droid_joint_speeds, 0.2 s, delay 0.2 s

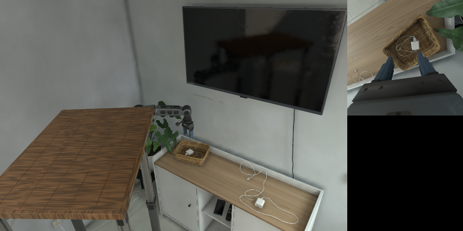R joints 9 88 95 78 91 85 142, 753 -459 262, 0 -1 -100, 76 66 0, 63. Torso joints 370. Camera -913 -553 1420, 86 10 -50, 7 -99 -8

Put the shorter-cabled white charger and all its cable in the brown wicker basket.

done
